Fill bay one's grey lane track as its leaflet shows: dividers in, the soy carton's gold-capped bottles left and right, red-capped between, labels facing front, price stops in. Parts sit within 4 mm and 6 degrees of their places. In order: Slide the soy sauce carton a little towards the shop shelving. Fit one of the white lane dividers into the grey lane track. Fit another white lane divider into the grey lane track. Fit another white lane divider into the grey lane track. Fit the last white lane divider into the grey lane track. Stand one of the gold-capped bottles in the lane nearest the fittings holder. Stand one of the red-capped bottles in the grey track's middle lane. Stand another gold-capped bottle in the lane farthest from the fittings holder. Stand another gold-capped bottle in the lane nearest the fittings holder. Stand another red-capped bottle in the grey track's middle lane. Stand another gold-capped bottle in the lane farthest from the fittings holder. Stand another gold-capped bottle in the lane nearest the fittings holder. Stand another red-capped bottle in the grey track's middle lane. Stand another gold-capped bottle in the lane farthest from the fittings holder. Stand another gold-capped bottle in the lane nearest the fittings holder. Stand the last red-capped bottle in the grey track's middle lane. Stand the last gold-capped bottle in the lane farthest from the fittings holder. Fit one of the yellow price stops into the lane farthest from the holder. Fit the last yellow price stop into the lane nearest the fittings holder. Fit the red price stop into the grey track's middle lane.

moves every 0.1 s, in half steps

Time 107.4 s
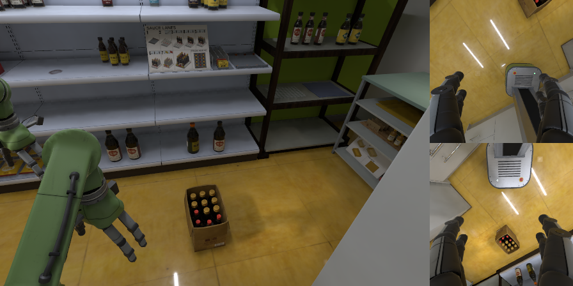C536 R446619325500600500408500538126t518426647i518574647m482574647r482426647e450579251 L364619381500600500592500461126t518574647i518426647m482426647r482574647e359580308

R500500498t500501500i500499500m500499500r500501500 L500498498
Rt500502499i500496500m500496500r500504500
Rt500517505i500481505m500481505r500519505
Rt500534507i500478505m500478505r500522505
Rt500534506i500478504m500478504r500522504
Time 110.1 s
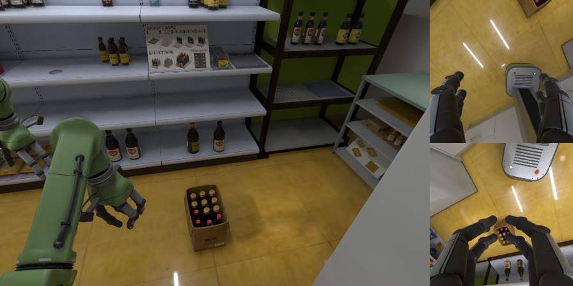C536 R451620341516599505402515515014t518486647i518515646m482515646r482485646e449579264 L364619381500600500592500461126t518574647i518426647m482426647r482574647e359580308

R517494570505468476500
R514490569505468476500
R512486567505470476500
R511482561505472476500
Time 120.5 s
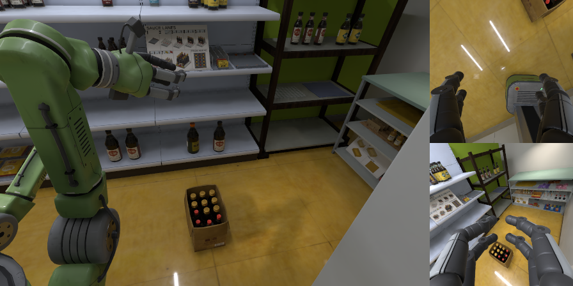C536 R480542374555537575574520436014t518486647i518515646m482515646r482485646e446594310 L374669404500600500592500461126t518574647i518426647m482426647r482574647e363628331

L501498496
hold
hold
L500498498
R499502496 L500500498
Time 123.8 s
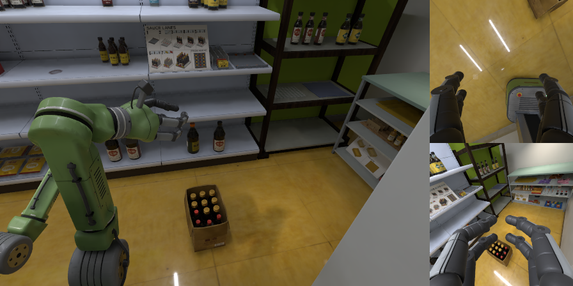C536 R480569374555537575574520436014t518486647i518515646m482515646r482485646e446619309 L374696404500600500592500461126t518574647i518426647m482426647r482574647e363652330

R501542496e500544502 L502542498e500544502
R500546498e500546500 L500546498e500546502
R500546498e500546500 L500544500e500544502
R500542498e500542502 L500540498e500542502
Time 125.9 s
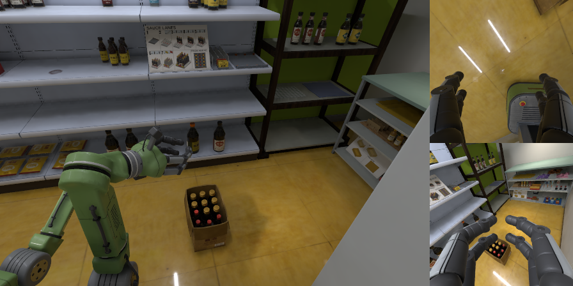C536 R482594373557536574572521434014t518486647i518515646m482515646r482485646e447646311 L377721407500600500591500459126t518574647i518426647m482426647r482574647e364679334

B524521459
B529524450
B534527442
B538531435
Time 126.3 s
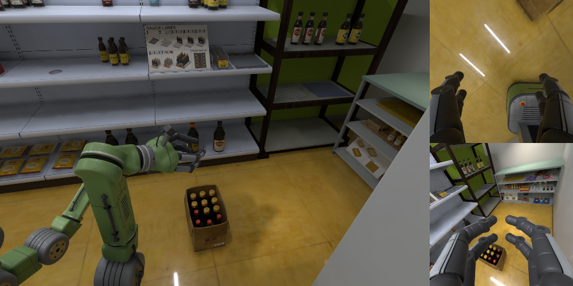C536 R493594376567537565562520424014t518486647i518515646m482515646r482485646e449646318 L394721423500600500584500446126t518574647i518426647m482426647r482574647e370679353

B542534429
B545535425
R499500498 B547536421
B548538419
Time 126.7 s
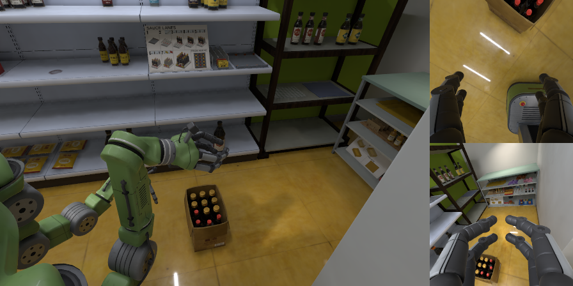C536 R509594375579537548544520412014t518486647i518515646m482515646r482485646e454646329 L423721443500600500570500429126t518574647i518426647m482426647r482574647e385679380

B549538418
B549538419
B547537421
B545536423
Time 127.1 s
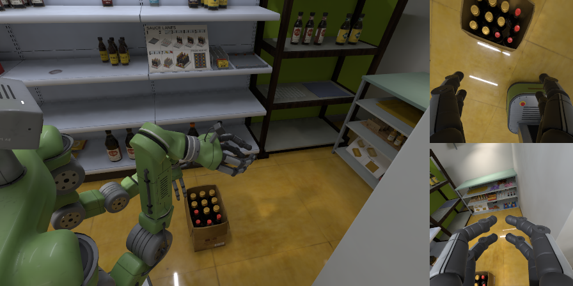C536 R527594371589537528522520405014t518486647i518515646m482515646r482485646e462646338 L460721457500600500551500414126t518574647i518426647m482426647r482574647e408679405

B543533427
B539531434
B535528441
B530525448
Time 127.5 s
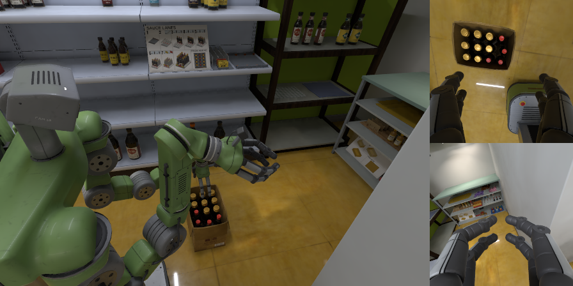C536 R541594363593537510502520402014t518486647i518515646m482515646r482485646e471646344 L493721461500600500533500406126t518574647i518426647m482426647r482574647e430679421

B525521457
B520517466
B514512476
B508507486
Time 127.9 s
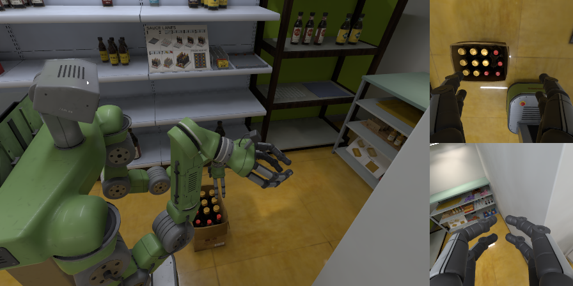C536 R548594358593537500492520402014t518486647i518515646m482515646r482485646e476646347 L510721461500600500523500403126t518574647i518426647m482426647r482574647e444679427

hold
hold
hold
hold
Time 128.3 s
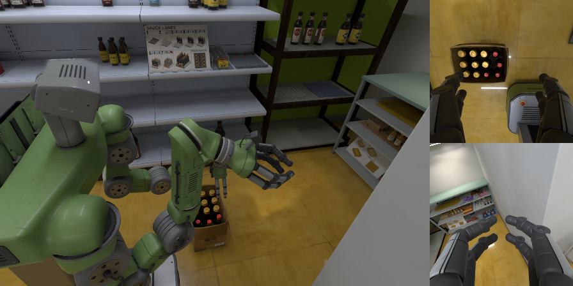C536 R548594357593536499491521403014t518486647i518515646m482515646r482485646e476646347 L511721461500600500522500402126t518574647i518426647m482426647r482574647e445679428

hold
B502500500
B510498500
B523495500
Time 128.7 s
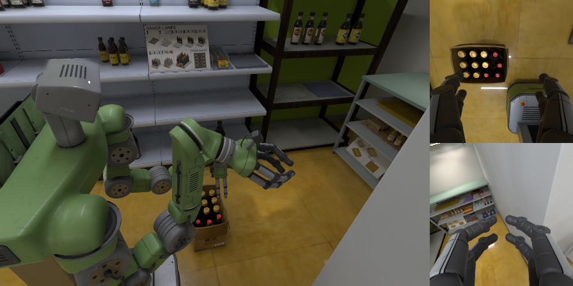C536 R549593358593536499491520403014t518486647i518515646m482515646r482485646e478646347 L512721461500600500522500402126t518574647i518426647m482426647r482574647e446679428

B536493500
B546491500
B552490500
B553489501
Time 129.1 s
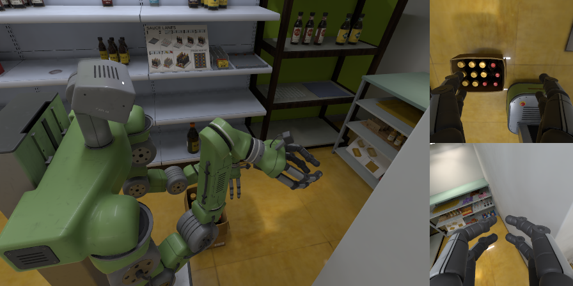C536 R568594358593537499491520403014t518486647i518515646m482515646r482485646e496646348 L531721462500600500522500402126t518574647i518426647m482426647r482574647e465679428

B550490500
R493496497 B543491500
B532494500
B519496500
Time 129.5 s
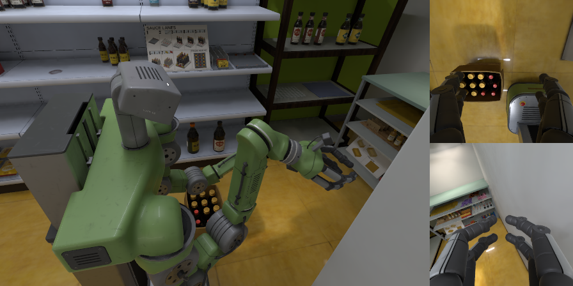C536 R586594358593537499491520403014t518486647i518515646m482515646r482485646e515646349 L549721462500600500522500402126t518574647i518426647m482426647r482574647e484679429

B508499500
B506500501
B509501502
B508500502
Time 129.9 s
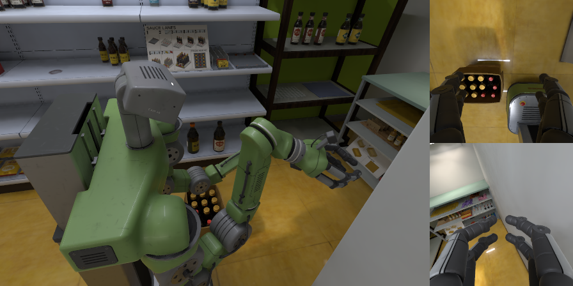C536 R589593359593536499491521403014t518486647i518515646m482515646r482485646e519646349 L553720463500600500522500403126t518574647i518426647m482426647r482574647e487679429

hold
B502500500
B502500500
B503500501
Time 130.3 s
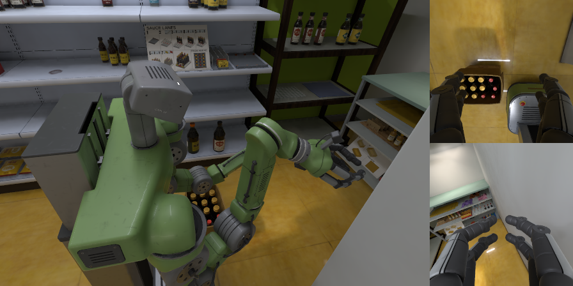C536 R592593360593536499491521403014t518486647i518515646m482515646r482485646e520646350 L555721463500600500522500403126t518574647i518426647m482426647r482574647e489679430

B504500501
B506500501
B506500501
B507500501
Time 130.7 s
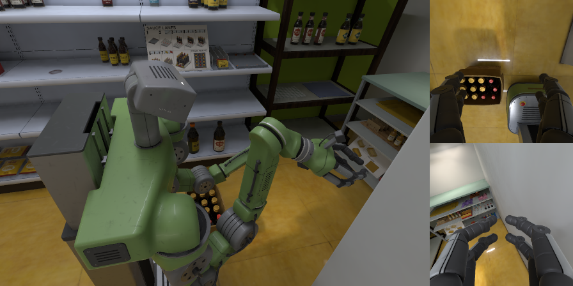C536 R594594361593537500492520402014t518486647i518515646m482515646r482485646e523646350 L557721464500600500523500403126t518574647i518426647m482426647r482574647e491679430

B508501501
B509501501
B509500502
B509500502
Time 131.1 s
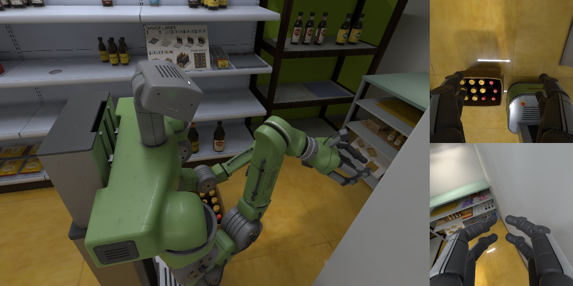C536 R597594362593537500492520402014t518486647i518515646m482515646r482485646e526646352 L559721466500600500523500403126t518574647i518426647m482426647r482574647e494679432

B510500502
B511500502
B511500502
B511501501
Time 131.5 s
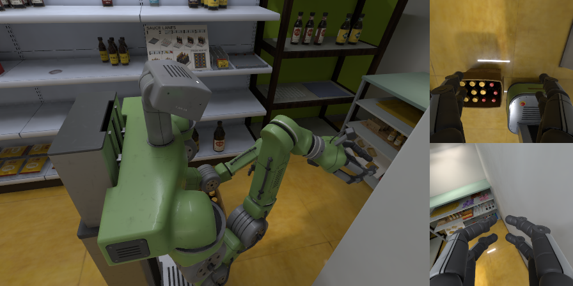C536 R602594365593537501493520402014t518486647i518515646m482515646r482485646e530646353 L563721467500600500524500403126t518574647i518426647m482426647r482574647e498679433

B511501501
B511500502
B510500502
B510500502
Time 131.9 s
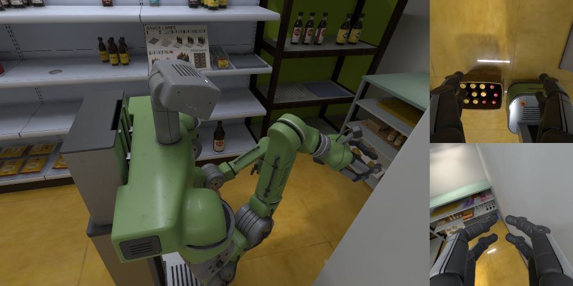C536 R606594367593537501493520402014t518486647i518515646m482515646r482485646e535646355 L567721469500600500524500403126t518574647i518426647m482426647r482574647e502679434

B510500502
B510500502
B509501502
B508501501
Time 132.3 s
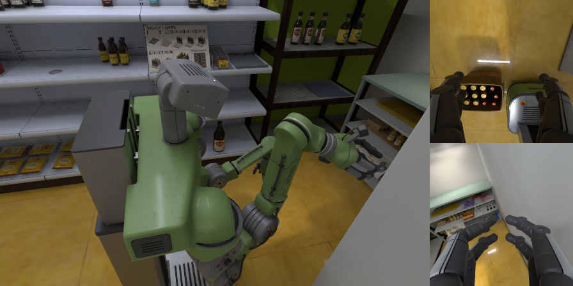C536 R611594368593537502494520402014t518486647i518515646m482515646r482485646e539646356 L571721471500600500525500403126t518574647i518426647m482426647r482574647e505679436

B508500501
B507500501
B506500501
B505500501
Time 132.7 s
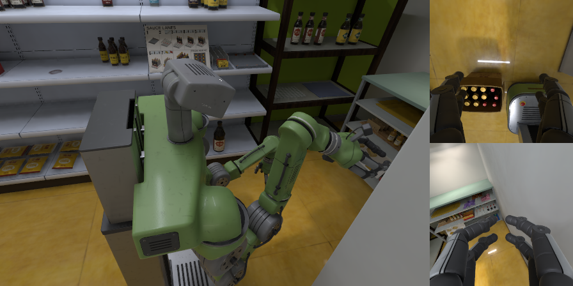C536 R613594370593537502494520402014t518486647i518515646m482515646r482485646e542646357 L573721472500600500525500403126t518574647i518426647m482426647r482574647e508679437

B504500501
B503500501
hold
hold
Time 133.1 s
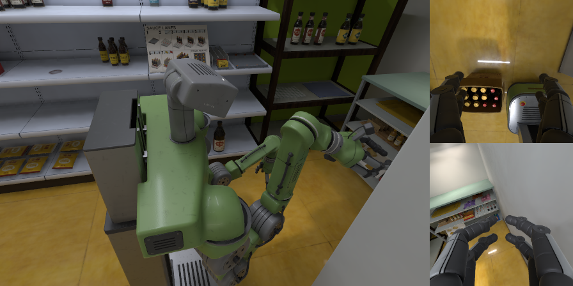C536 R615594370593537502494520402014t518486647i518515646m482515646r482485646e543646358 L574721472500600500525500403126t518574647i518426647m482426647r482574647e509679437

hold
hold
B501500500
hold
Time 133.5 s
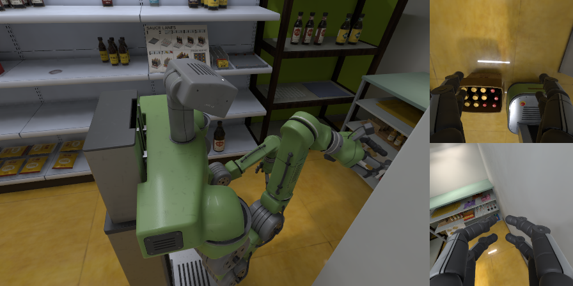C536 R614594370593537502494520402014t518486647i518515646m482515646r482485646e543646358 L574721472500600500525500403126t518574647i518426647m482426647r482574647e509679437

B502500500
B502500500
B503500500
B503500501
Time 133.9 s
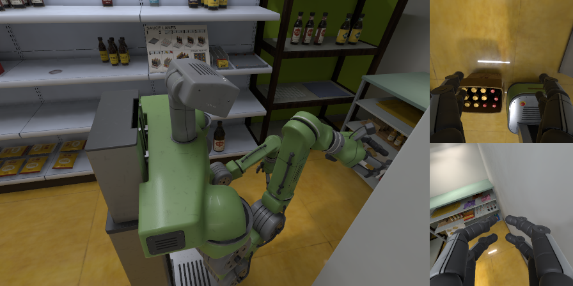C536 R615594371593537502494520402014t518486647i518515646m482515646r482485646e544646358 L575721473500600500525500403126t518574647i518426647m482426647r482574647e510679437

B503501501
B503501501
B504500500
B504500500
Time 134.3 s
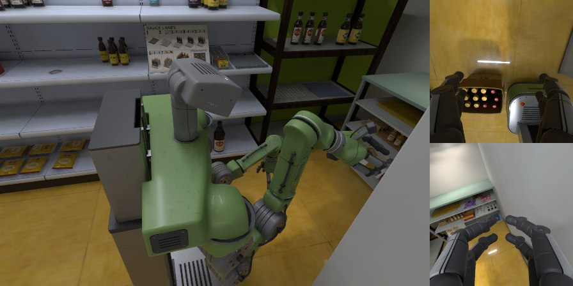C536 R617594372593537502494520402014t518486647i518515646m482515646r482485646e546646359 L576721474500600500525500403126t518574647i518426647m482426647r482574647e511679438

B504500501
B504500501
B505500501
B505500501
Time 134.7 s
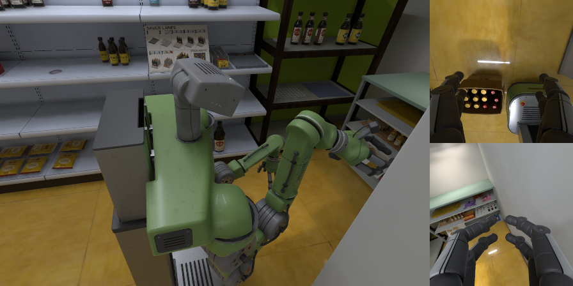C536 R619594372593537503495520402014t518486647i518515646m482515646r482485646e547646359 L578721474500600500526500403126t518574647i518426647m482426647r482574647e513679438

B505500501
B505500501
B505500501
B505500501
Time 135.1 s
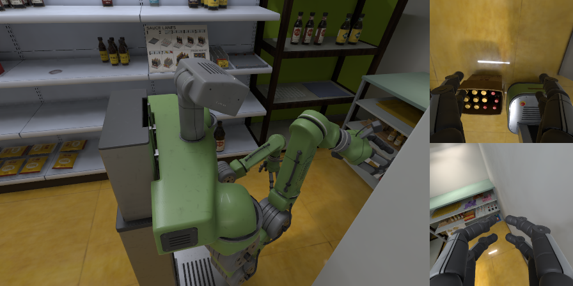C536 R621594373593537503495520402014t518486647i518515646m482515646r482485646e549646360 L580721475500600500526500403126t518574647i518426647m482426647r482574647e515679439

B506500501
B506500501
B506500501
B505501501
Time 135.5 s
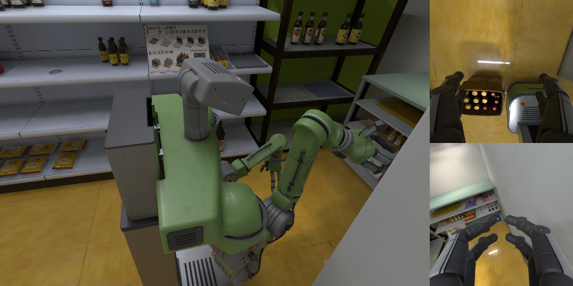C536 R623594374593537503495520402014t518486647i518515646m482515646r482485646e552646361 L582721476500600500526500404126t518574647i518426647m482426647r482574647e517679440

B505501501
B499500500
hold
hold
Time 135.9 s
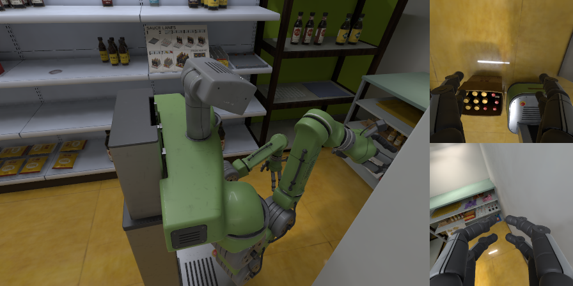C536 R624594375593537503495520402014t518486647i518515646m482515646r482485646e552646361 L582721476500600500526500404126t518574647i518426647m482426647r482574647e517679440

hold
hold
hold
hold
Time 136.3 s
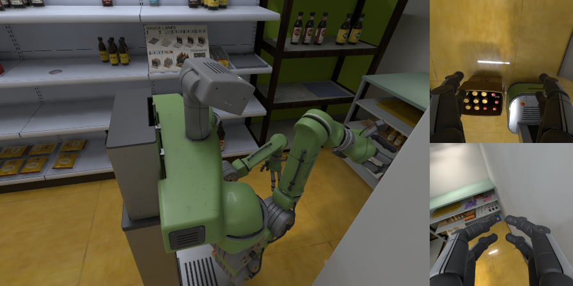C536 R624594375593537503495520402014t518486647i518515646m482515646r482485646e552646361 L582721476500600500526500404126t518574647i518426647m482426647r482574647e517679440

hold
hold
hold
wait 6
B498500500
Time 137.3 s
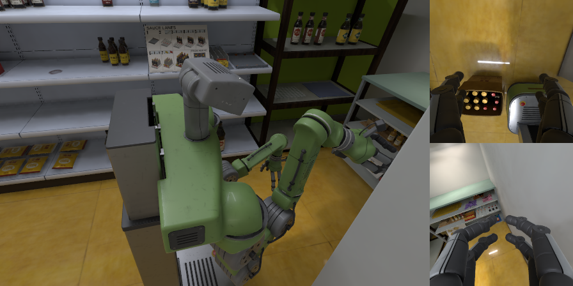C536 R623594375593537503495520402014t518486647i518515646m482515646r482485646e552646361 L582721476500600500526500404126t518574647i518426647m482426647r482574647e517679440

B495500499
B494500499
B496500499
hold
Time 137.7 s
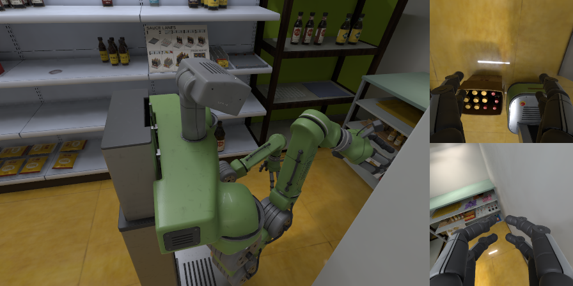C536 R621594374593536503495521402014t518486647i518515646m482515646r482485646e550646361 L580721475500600500526500403126t518574647i518426647m482426647r482574647e515679439

B491500500
B476500501
B460500501
B449500500
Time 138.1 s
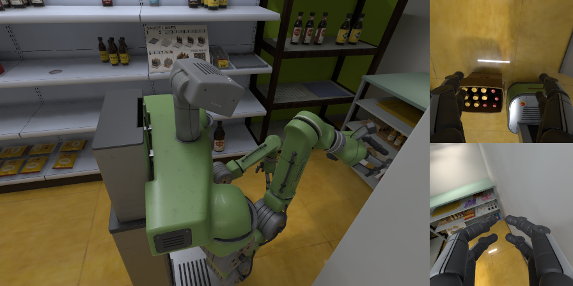C536 R614594372593537503495520402014t518486647i518515646m482515646r482485646e541646358 L572722473499600500526500404126t518574647i518426647m482426647r482574647e506679437

B442500500
B442500500
B447500500
B456500500
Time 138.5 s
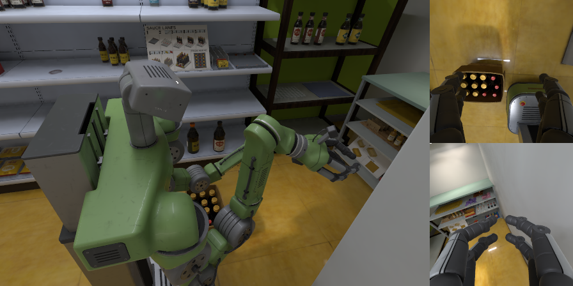C536 R589593365593536503495521402014t518486647i518515646m482515646r482485646e518646352 L548721467500600500526500404126t518574647i518426647m482426647r482574647e484679431

B467500500
B483500500
hold
hold
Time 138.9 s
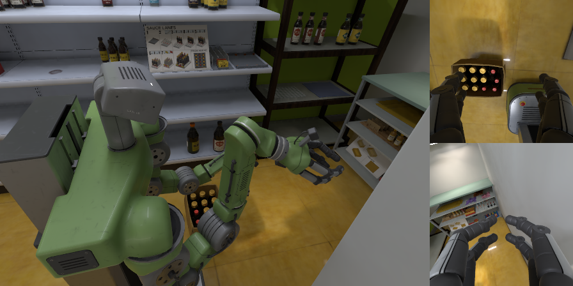C536 R580593362593536503495521402014t518486647i518515646m482515646r482485646e510646350 L539721464500600500526500403126t518574647i518426647m482426647r482574647e475679428

hold
hold
hold
hold
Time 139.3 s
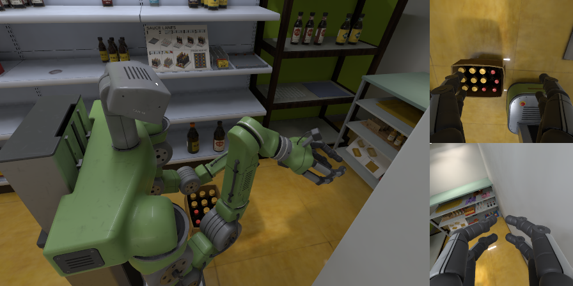C536 R581594363593537503495520402014t518486647i518515646m482515646r482485646e510646350 L540721465500600500526500403126t518574647i518426647m482426647r482574647e475679428

hold
hold
hold
hold
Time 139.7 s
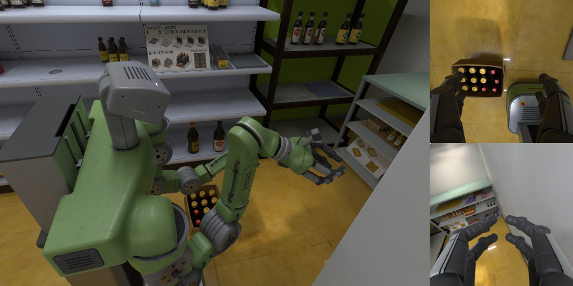C536 R581594363593537503495520402014t518486647i518515646m482515646r482485646e510646350 L540721465500600500526500404126t518574647i518426647m482426647r482574647e475679428

Lt500499501i500501500m500501500r500499500
Lt500479508i500511505m500511505r500489505
Lt500446510i500525509m500525509r500475509
Lt500418500i500548509m500548509r500452509
